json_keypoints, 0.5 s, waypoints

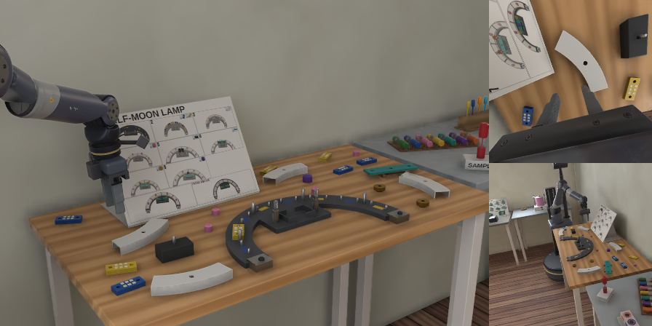R 522 246 84, 7 -1 -100, -2 -100 1, 44. Base. Camera 15 -953 612, 56 76 -32, 80 -59 -1
{"arm": {"points": [513.5, 247.0, 203.3, 523.1, 278.2, 83.5, 521.7, 214.2, 83.8]}, "base": [0.0, 0.0, 0.000]}

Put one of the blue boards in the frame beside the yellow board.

{"arm": {"points": [478.4, 382.1, 187.8, 494.9, 409.5, 67.7, 464.2, 353.3, 67.8]}}
